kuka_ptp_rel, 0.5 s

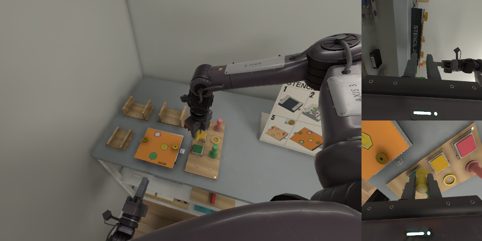R joints 95 41 -118 97 -65 0 -61, 477 -210 961, 0 0 -100, 44 -90 0, 23. L joints -23 29 -44 94 20 31 104, 367 44 894, 83 -56 1, -1 0 100, 18. Torso joints 852. Base. Head -18 52. Camera 126 -24 1556, 58 -19 -79, -31 -95 0

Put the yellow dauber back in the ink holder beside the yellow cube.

R: PTP_REL {A1 -1.17, A2 11.68, A3 -2.18, A4 -1.58, A5 2.22, A6 -0.88, A7 -5.46}
R: GRIP(15.1)
L: PTP_REL {A1 0.06, A2 -0.01, A3 0.03, A4 -0.04, A5 -0.05, A6 -0.05, A7 0.06}
